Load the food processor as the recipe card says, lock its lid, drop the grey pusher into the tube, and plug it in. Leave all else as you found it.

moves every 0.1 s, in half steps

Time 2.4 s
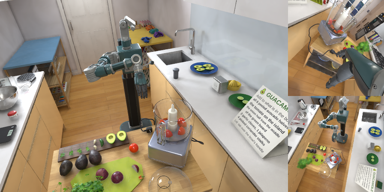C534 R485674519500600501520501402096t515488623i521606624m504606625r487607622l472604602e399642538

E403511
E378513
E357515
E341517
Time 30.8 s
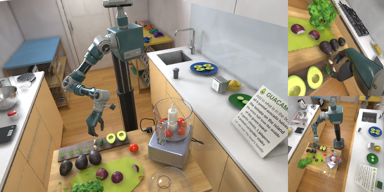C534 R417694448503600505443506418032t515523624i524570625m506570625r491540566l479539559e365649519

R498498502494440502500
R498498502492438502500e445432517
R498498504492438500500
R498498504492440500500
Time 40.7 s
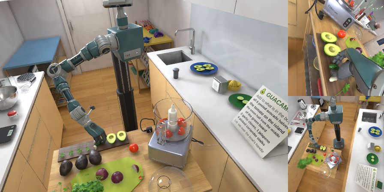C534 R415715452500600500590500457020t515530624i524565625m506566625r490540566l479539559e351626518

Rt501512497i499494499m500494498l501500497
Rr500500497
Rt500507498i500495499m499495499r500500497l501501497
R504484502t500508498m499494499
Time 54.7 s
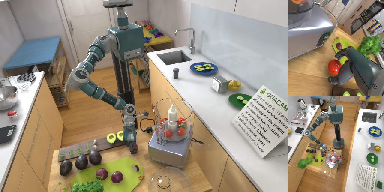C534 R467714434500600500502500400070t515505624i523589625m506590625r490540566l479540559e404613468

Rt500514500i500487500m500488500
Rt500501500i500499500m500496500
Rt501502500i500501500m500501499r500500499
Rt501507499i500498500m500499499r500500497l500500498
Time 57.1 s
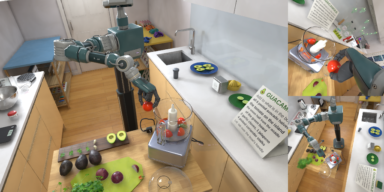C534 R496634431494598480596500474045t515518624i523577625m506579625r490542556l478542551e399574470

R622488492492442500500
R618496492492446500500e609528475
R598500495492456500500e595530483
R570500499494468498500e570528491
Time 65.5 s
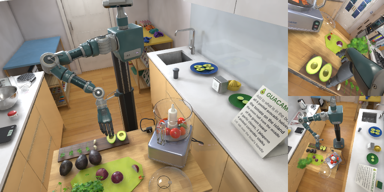C534 R433693453500600500531500405096t515489623i521605625m504605625r487595623l472588609e358600496

Rr500518498l500524494
Rl500509495
R498516506500502500500t500501500i500499500m500499500r500501499l500503498
R495544510500506500500i500499500
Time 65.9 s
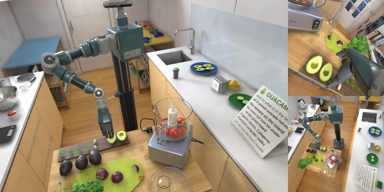C534 R432696454500600500529500404096t515489623i521602625m504605625r487606621l472600604e358601495

R495568512500508500500i500501500
R497576510500506500500
R498568508
R500552506l499504498
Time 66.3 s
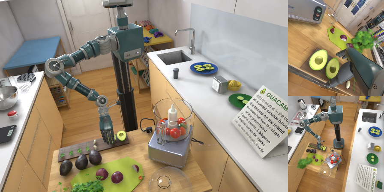C534 R431711455500600500526500403096t515489623i521603625m504605625r487605621l473600605e365605488

R500532506
R500514504
hold
R502498502
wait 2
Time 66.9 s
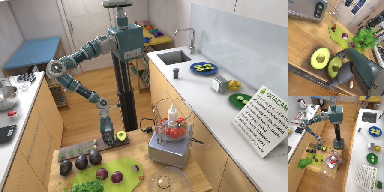C534 R431714455500600500526500403096t515489623i521603625m504605625r487605621l472604603e367607487

hold
Rt500510501i500495500m500494500r500493500l500496502
Rt500515501i500490500m500489500r500488500l501492504
Rt500508501i500491500m500488500r500487500l501492504
Rt500506500i500494499m500495500r500494500l500494503
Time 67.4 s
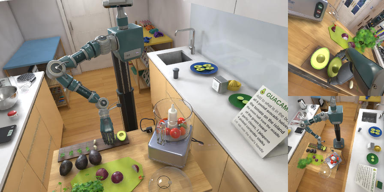C534 R431714455500600500526500403081t515499624i521594626m504597625r487594621l472597606e367607486

Rt500507501i500506500m499500500r500500501l500498501
Rt500515501i500504501m500499500r500502500
Rt500519500i500497501m500495500
Rt500516500i500493501m501492500
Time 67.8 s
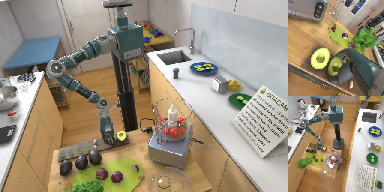C534 R431714455500600500526500403078t516505625i521597626m504599625r487593621l472595607e367607486

Ri500492501m501489501
Rt500514500m501488501r500499500l500499500
R502484502m500489500
R504456502t500515500
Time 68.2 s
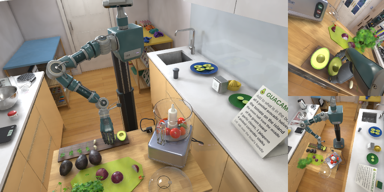C534 R431713455500600500526500404075t516506625i521594627m504597626r487593621l472593607e367607487

R516426501500502500500
R536404500
R558396497
R574396494500500500500
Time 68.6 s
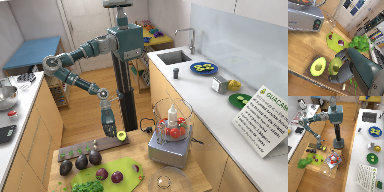C534 R438695455500600500525500403073t516507625i521593627m503596625r487593621l472593607e363602490

R584398494
R586400494500500498500
R584400496
R584400496
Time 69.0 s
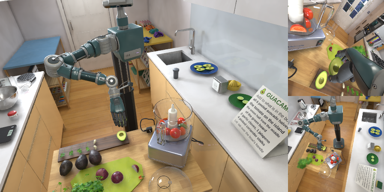C534 R456673452501600500525500403073t516507625i521593627m503596625r487593621l472594607e371599482

R584400498500500498500t499514499m501491500r500499500
R584400496
R584400496e570450462
R586400496
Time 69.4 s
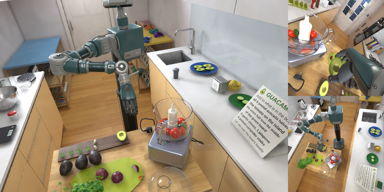C534 R472655451502600500525500403073t515507625i521594627m504596625r487592621l472594607e385591473

R586398496500502498500
R584400498
R584402498
R586404496e581450486
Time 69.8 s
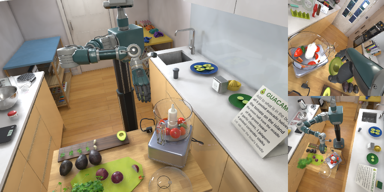C534 R492631449503600501525500403073t515507625i521594627m504596625r487592621l472594607e402581468

R596414495500500498500e592450491
R606428495
R616452494500500498500
R624474494
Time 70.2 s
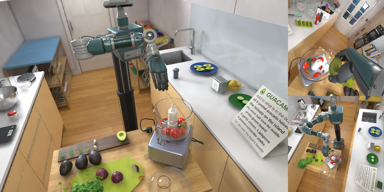C534 R515615447504600501525500403073t515507625i521593627m504596625r487592621l472594607e424572467

R618506494500500498500i498495500m502491500
R600536495e593516509
R570560497e564524507
R540574498
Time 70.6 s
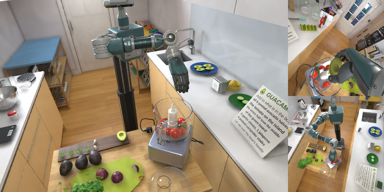C534 R537621445504600502525501403072t515507625i521593626m504596625r487592621l472594607e445575469

R516584501
R504588502
R500588504500500498500
R502588504e506540496
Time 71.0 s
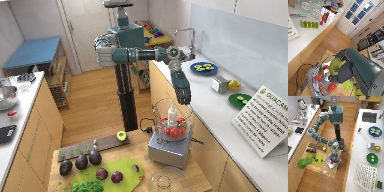C534 R539640445505600502524500403072t515507625i521593626m504596625r487592621l472594607e447584467

R502586504
R500584504
R500576504
R500560504
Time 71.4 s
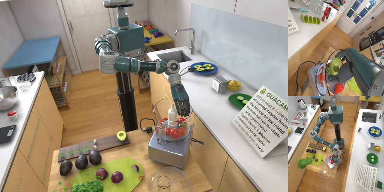C534 R539658445505600502524500403072t515507625i521593626m504596625r487592621l472594607e448593467

R500538504
R500516504
hold
R500498504
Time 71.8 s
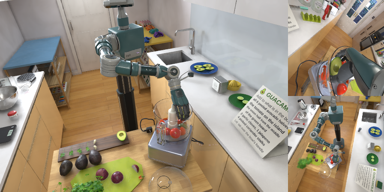C534 R539663445505600501524500403072t515507625i521593626m504596625r487592621l472594607e449596467

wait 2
Rt500507500i500498500m501495500
Rt500499500i500499500m500499500
Ri500501500m500501500r500501500l500501500
Rt500499500i500502500m500502500r500502500
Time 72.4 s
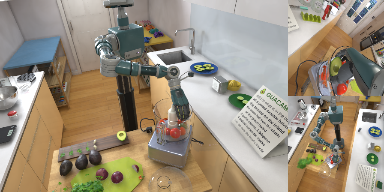C534 R539663445505600501524500403076t515505625i521593626m504597625r487592621l472594607e449596467

Rt500499500i500503500m500502500r500503500l500501500
Rl500502499
R500496504
hold
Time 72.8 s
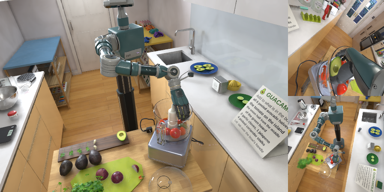C534 R539663445505600501524500403080t515503625i521596626m504600625r487595621l472595607e449596467

R500482504i499498500
R498456502t500495500i500499500m500499500r500502500l500504498e498472500
R486428503m500497500
R470408501t500496500i500501499m500497500
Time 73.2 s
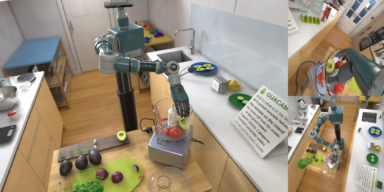C534 R538657444505600501524500403081t515501625i521595626m504599625r487596621l473595607e447591466

R452404500t500498500l499503499
R436416499l499502499e436454493
R436440499
R450462500
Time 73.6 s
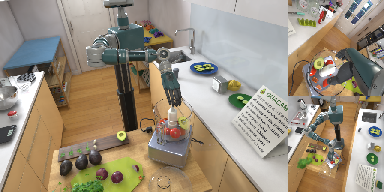C534 R525637444506600501524500403084t515497625i521596625m504597625r487597621l472597606e434582465

R472482501
R490490502
R498498504l500499501
hold
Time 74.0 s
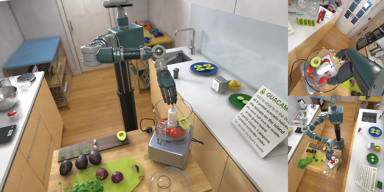C534 R521634444505600502524500403084t515497625i521596625m504597625r487597621l472597606e430581465

Rl500500501
hold
R500498504
hold
hold
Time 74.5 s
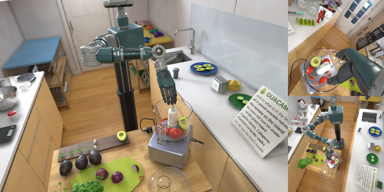C534 R521634444505600502524500403084t515497625i521596625m504597625r487597621l472596607e430581465

hold
R502498506
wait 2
R500500504
hold
Rt500499500i499502500m500494499r500499500
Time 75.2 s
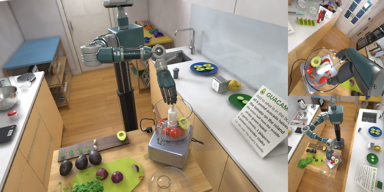C534 R521634444505600502524500403084t515497625i521596625m504597625r487597621l472596607e430581465

Rt500496500i498505500m500473492r500483498l501494502
Rt500493499i496507499m501453471r501455482l504466501
Rt500492498i495507498m502458456r502448458l507446480
Ri497504499m502478465r503467453l505455455
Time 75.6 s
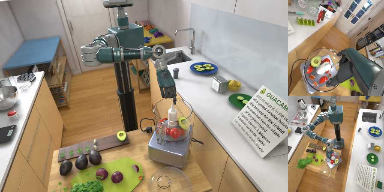C534 R521634444505600502524500403070t515490623i516605624m506546587r489543590l478546597e430581465

Rm501494483r501490467l502481456
Rm500498493l500499477
Rm500500495r500500495l500503493
Rl500501497
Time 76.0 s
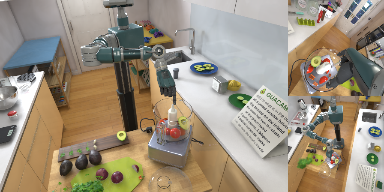C534 R521634444505600502524500403071t515488623i515605624m506543575r490540567l479539562e430581465

Rl500501497
hold
hold
R472500501t500509502i500498501
R442504501498502500500t500514502i499492502
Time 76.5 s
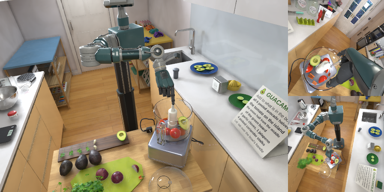C534 R518635444505600501524500403066t515493624i515604624m506544575r490540566l478539560e428581465

R410512498498506500500t500515499i499489501
R394524497500506500500t500512494i500488500e400514505
R388542498500506500500t500511487i500489494e394522511
R392556499500506502500t501510485i500488486e401528517
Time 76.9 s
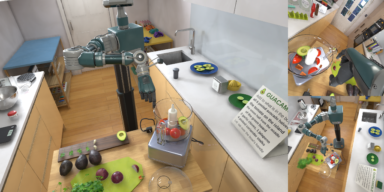C534 R498640443506600501521499402042t515509618i515589624m506544575r490540566l478539560e407584466

R396568499500508502500t501510489i501489484e407534523
R398570499500512502500t502512494i502490489e413536526
R396572499500518502500t501509498i502490496e419534530
R396572499500524502500t500500499i500498498m500500499r500500499
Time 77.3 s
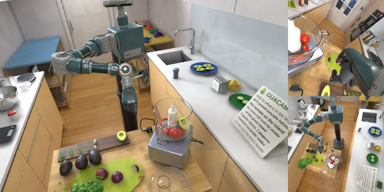C534 R475655443505600500511500401021t517523607i517573608m506544575r490540566l478539560e389591471

R398574499500532502500t499498500i500498500
R398572497500540502500t500500499i500498500
R398572499500544502500t500502500
R398572499500546502500
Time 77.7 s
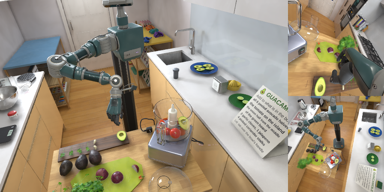C534 R450673442504600499480500402019t517523606i517570608m506544574r490540566l478539559e377598478

R398572499500548502500t501505499i501495498m500500499r500500499l501500499
R398572497500550504500t500500499i500499500m500500501r500500501l501500500
R398572497502548504500t500503499i500496499m500500499r500500499l500500499e483512515
R400572499502548502500t500499501i500502501m500500501r500500501l500500501e483510515
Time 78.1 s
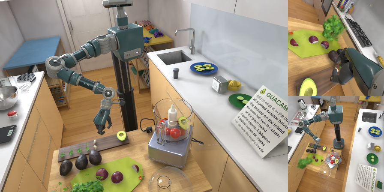C534 R427689441501600500446501416015t517525605i517567607m506544573r490540565l479539559e371602483

R406566499500544502500e483512515
R416558500500538502500e489510511
R438542501500530502500
R460528502500520502500
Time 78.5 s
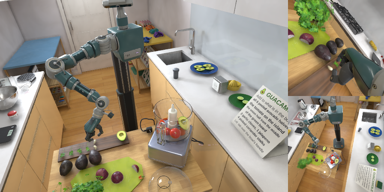C534 R411700441500600500426500433017t517524606i517569608m506544574r490540566l479539560e369604485

R482514501500510500500
R494504502500504500500
hold
hold
hold
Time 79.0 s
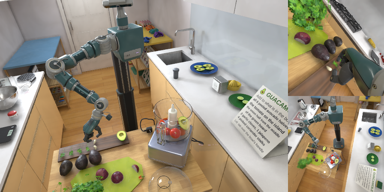C534 R409702441500600500424500435017t517524606i517569608m506544574r490540566l479539560e368604485

R494528504500486500500
R488558507500472500500
R488572509500474500500
R494570508500482500500
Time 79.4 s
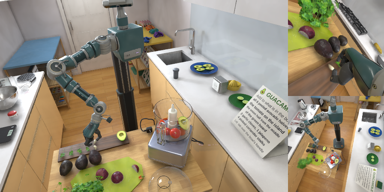C534 R407712441500600500434500425017t517524606i517569608m506544574r490540566l479539560e369607485

R500558506e525520483
R502542504
R502520502
R498508504
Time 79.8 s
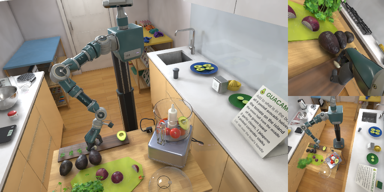C534 R407721441500600500437500422017t517524606i517569608m506544574r490540566l479539560e374611482

hold
hold
hold
hold
R502500502
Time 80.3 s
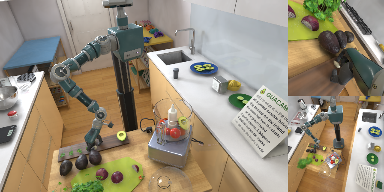C534 R407722442500600500437500423017t517524606i517569608m506544574r490540566l479539560e374611482

R502502502
R500504504
R500498502
Ri499500501
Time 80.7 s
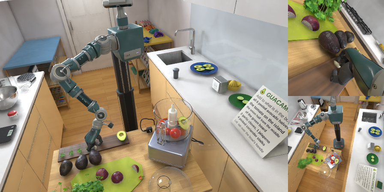C534 R407722441500600500437500423017t517524606i517570608m506544574r490540566l479539560e374611482

hold
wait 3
R500500504t500503500i500497500
Rt501505500i501495500
Ri501495500
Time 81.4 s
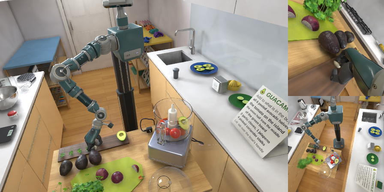C534 R407722441500600500437500423013t517527607i517567608m506544574r490540566l479539560e374611482

Rt500503500i500495500
Ri500495500
Rt500502500i501495500
Rt500503500i501495500
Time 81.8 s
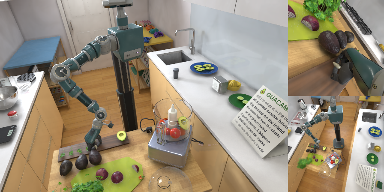C534 R407722441500600500437500423007t517530607i518561608m506543574r490540566l479539560e374611482

Rt500503500i500495500
Rt500499500i500499500
Rt500502498i500498498m500500499r500500498l500500498
Rt501504497i501497497m500500497r500500497
